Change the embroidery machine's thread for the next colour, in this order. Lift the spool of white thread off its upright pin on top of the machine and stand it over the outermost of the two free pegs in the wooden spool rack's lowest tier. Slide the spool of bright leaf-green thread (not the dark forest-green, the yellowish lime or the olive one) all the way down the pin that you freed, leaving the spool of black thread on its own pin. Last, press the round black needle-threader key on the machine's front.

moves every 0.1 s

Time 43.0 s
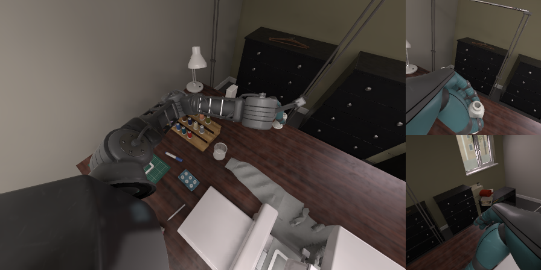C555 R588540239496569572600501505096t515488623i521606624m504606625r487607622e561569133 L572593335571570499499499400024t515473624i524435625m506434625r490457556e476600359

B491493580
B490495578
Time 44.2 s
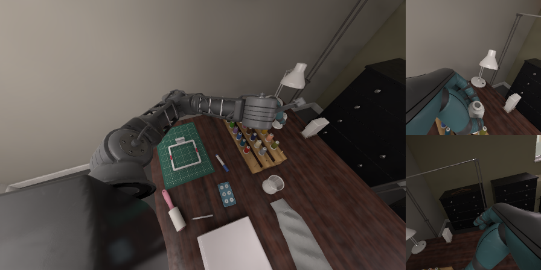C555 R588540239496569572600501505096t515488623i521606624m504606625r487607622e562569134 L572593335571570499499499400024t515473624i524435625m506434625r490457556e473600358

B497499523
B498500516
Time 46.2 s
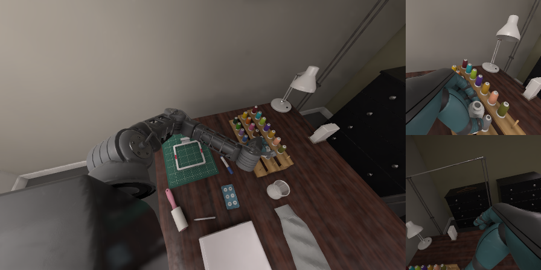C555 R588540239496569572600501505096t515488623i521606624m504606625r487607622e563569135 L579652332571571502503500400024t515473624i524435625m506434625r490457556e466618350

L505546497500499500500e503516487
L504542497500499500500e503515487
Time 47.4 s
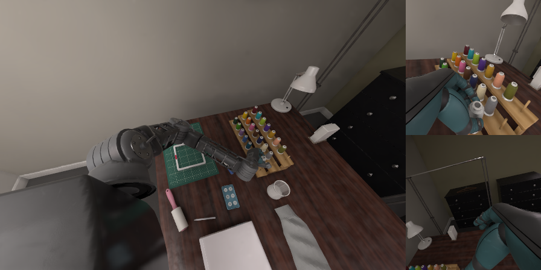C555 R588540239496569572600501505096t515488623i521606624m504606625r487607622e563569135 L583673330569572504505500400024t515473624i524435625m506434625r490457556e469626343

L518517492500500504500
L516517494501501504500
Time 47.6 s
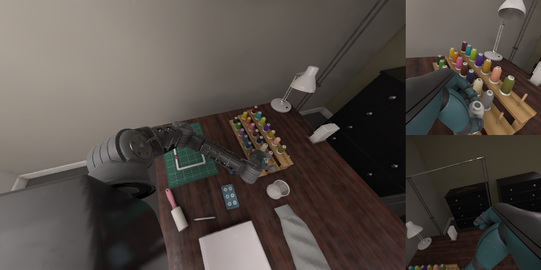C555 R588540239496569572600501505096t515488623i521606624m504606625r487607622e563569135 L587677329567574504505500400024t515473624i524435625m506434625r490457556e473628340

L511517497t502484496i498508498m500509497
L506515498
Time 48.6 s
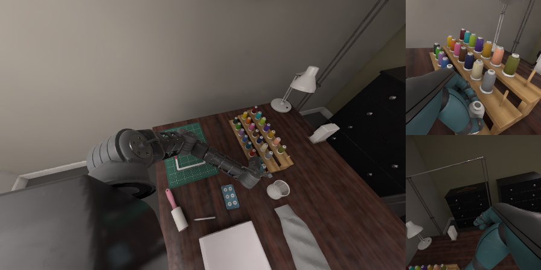C555 R588540239496569572600501505096t515488623i521606624m504606625r487607622e563569135 L589694328567574504504501400024t516474624i523435625m507434625r490457556e478633332

L500515500
L499510500
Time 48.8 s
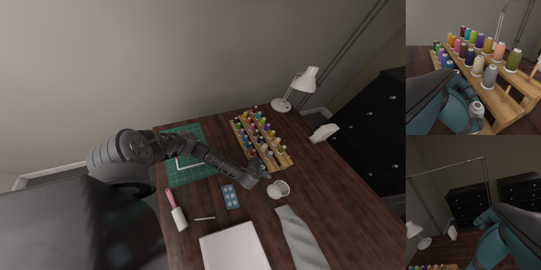C555 R588540239496569572600501505096t515488623i521606624m504606625r487607622e563569135 L589697328567574504504501400024t516474624i523435625m507434625r490457556e478634331

hold
L500501500
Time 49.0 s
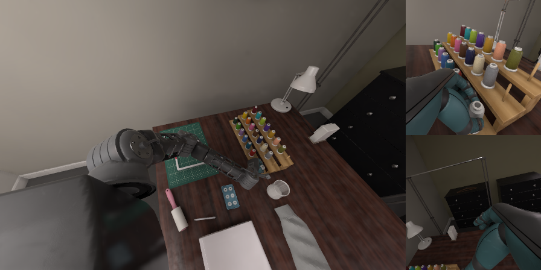C555 R588540239496569572600501505096t515488623i521606624m504606625r487607622e563569135 L589698328567574504504501400024t516474624i523435625m507434625r490457556e478634331

hold
hold
Lt500488497i499506498m499506497
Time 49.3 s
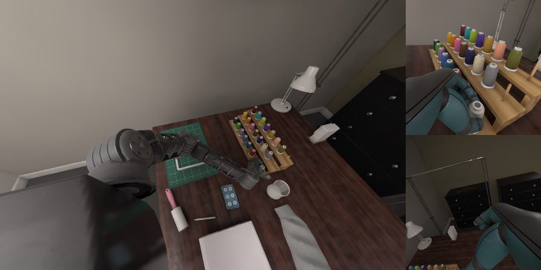C555 R588540239496569572600501505096t515488623i521606624m504606625r487607622e563569135 L589698328567574504504501400024t516474624i523435625m507434625r490457556e478634331

Lt500496499i500502499m500502499
Lt500501500i500499500m500499500
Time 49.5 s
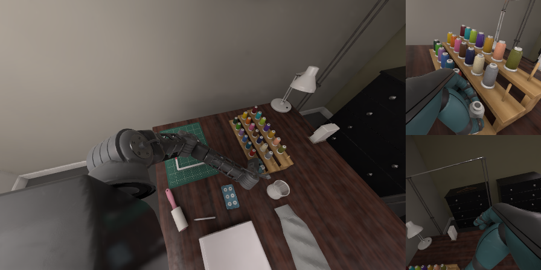C555 R588540239496569572600501505096t515488623i521606624m504606625r487607622e563569135 L589698328567574504504501400025t516475624i524435625m507434625r490457556e478634331

Lt500503500i500497500m501497500
Lt500505500i500495500m500495500
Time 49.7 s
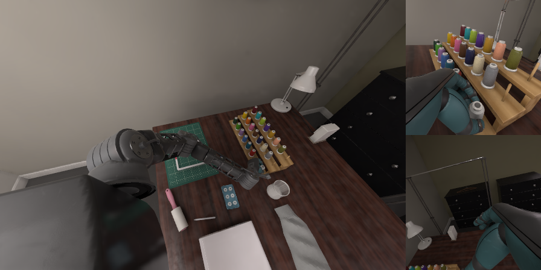C555 R588540239496569572600501505096t515488623i521606624m504606625r487607622e563569135 L589698328567574504504501400029t516476624i523433625m507432625r490457556e478634331

Lt500511500i500487500m500488500r500502505
Lt500508500i500490500m499491500r500503506
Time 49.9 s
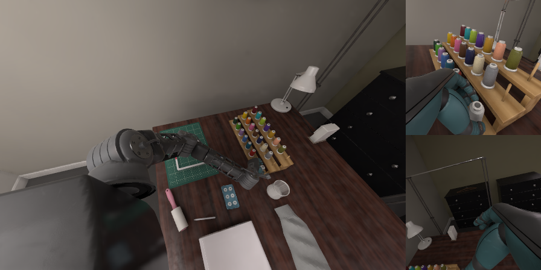C555 R588540239496569572600501505096t515488623i521606624m504606625r487607622e563569135 L589698328567574504504501400042t516482624i524425625m507425625r490459558e478634331

Lt500504500r500503507
Lr500500506
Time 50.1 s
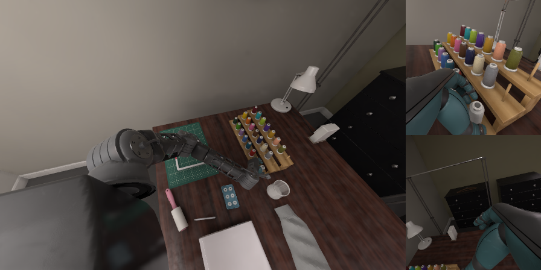C555 R588540239496569572600501505096t515488623i521606624m504606625r487607622e563569135 L589698328567574504504501400047t515484624i524422625m506422625r490461562e478634331

hold
hold
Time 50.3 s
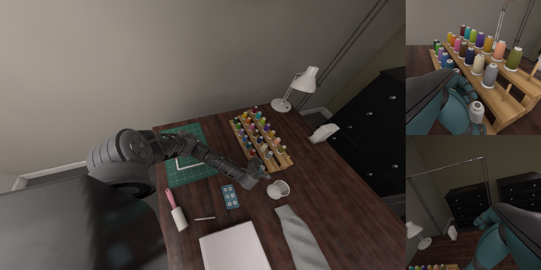C555 R588540239496569572600501505096t515488623i521606624m504606625r487607622e563569135 L589698328567574504504501400047t515484624i524422625m506422625r490460565e478634331

Lr500500501
hold
L499500500
L498498500
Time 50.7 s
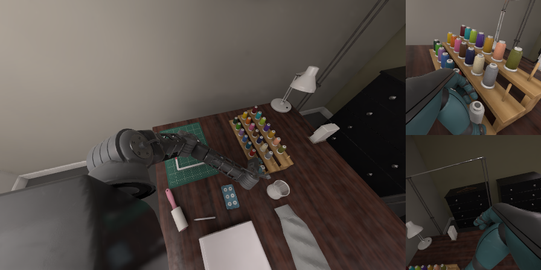C555 R588540239496569572600501505096t515488623i521606624m504606625r487607622e563569135 L589698328567574504504501400047t515484624i524422625m506422625r490460566e478634331

L493492500
L486484499
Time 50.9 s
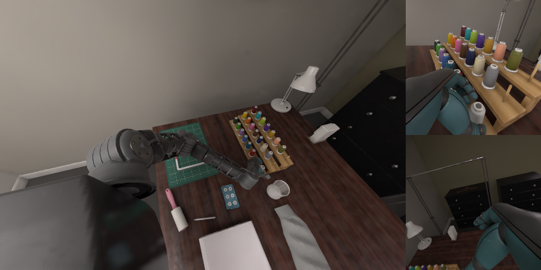C555 R588540239496569572600500505096t515488623i521606624m504606625r487607622e563569135 L588696328567574504504501400047t515484624i524422625m506422625r490460566e477634332

L479477499
L475471499e480489520
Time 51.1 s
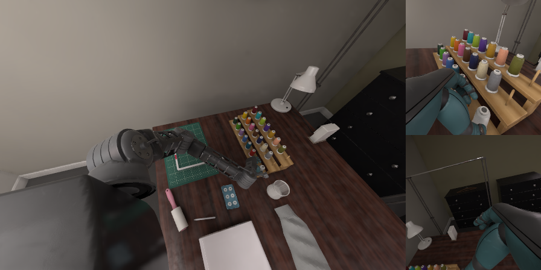C555 R588540239496569572600501505096t515488623i521606624m504606625r487607622e563569135 L583691328567574504504501400047t515484624i524422625m506422625r490460566e473633335

L473470500500499500500e480487521
L473472502e480487519
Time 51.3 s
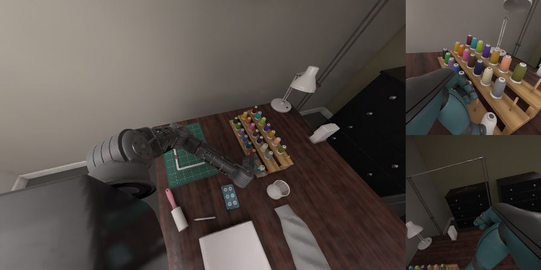C555 R588540239496569572600501505096t515488623i521606624m504606625r487607622e563569135 L577685328567574504505501400047t515484624i524422625m506422625r490460566e468629340

L473480512500498498500e477485518
L472490526500496497500e475482519
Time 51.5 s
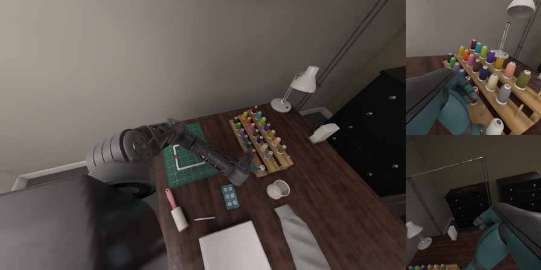C556 R588540239496569572600501505096t515488623i521606624m504606625r487607622e563569135 L571680330567574505506501400047t515484624i524422625m506422625r490460566e463626344

L473501538500496497500
L475508544500497498500
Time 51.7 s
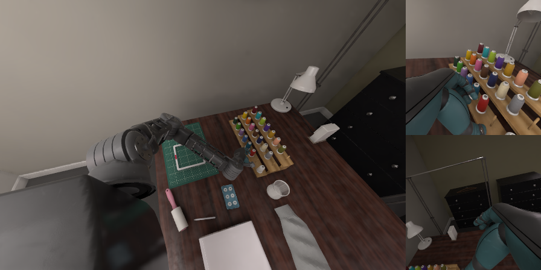C555 R588540239496569572600501505096t515488623i521606624m504606625r487607622e563569135 L565680338569572507510501400047t515484624i524422625m506422625r490460566e457622348

L474509544501497498500
L470508542501497498500
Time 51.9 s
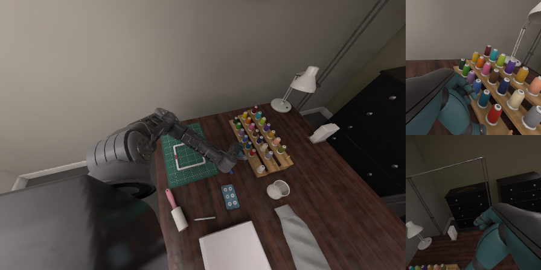C555 R588540239496569572600501505096t515488623i521606624m504606625r487607622e563569135 L560682347570571509512501401047t515484624i524422625m506422625r490460566e452618351

L466505540500496497500e472477512
L464502540500496497500e469480508
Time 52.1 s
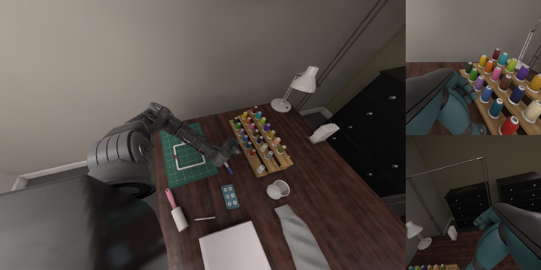C555 R588540239496569572600501505096t515488623i521606624m504606625r487607622e563569135 L552683356571570511514501401047t515484624i524422625m506422625r490460566e446612354

L466501542500496497500e469483504
L471501544501495497500e473486501
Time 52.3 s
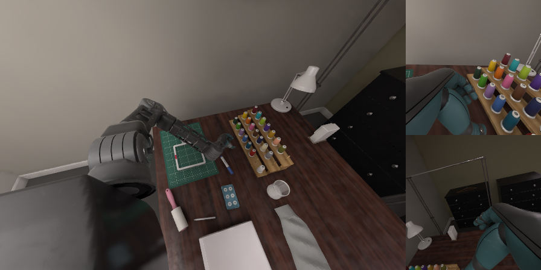C555 R588540239496569572600501505096t515488623i521606624m504606625r487607622e563569135 L545683365572568513517500401047t515484624i524422625m506422625r490460566e439608355

L479501548501495497500e479493498
L487502550501496497500e483502494
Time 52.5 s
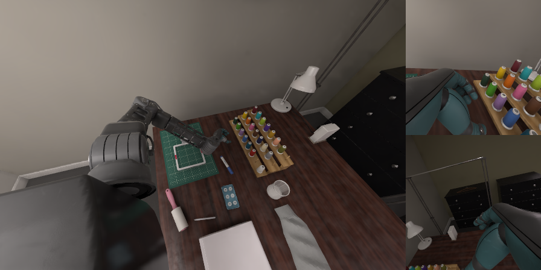C555 R588540239496569572600501505096t515488623i521606624m504606625r487607622e563569135 L540683376573566516521501402047t515484624i524422625m506422625r490460566e434606355

L498502551501496497500e490516488
L509501550500495497500e499528483
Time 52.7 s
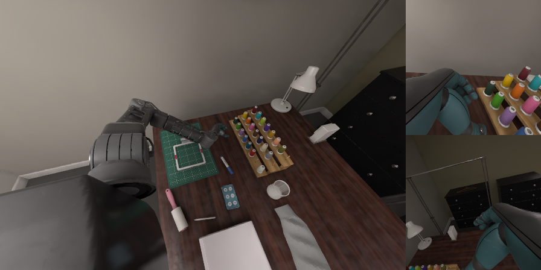C555 R588540239496569572600501505096t515488623i521606624m504606625r487607622e563569135 L539683387574564518523501403047t515484624i524422625m506422625r490460566e431609353

L517502544500496498500e508533482
L521501536501497499500e516532483
